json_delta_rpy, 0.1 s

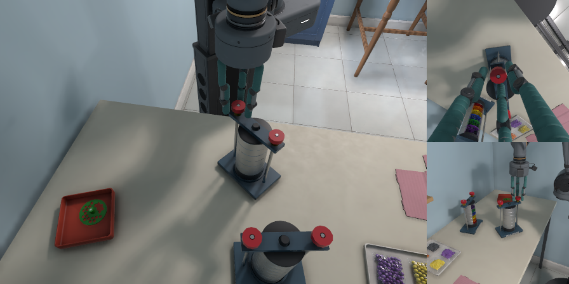R 344 -278 224, 0 0 -100, -69 72 0, 41. Base. Camera 668 -539 657, -50 30 -81, 54 84 -2

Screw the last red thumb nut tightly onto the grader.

{"arm": {"rotation": {"roll": 0.2, "pitch": 0.1, "yaw": 11.8}}}
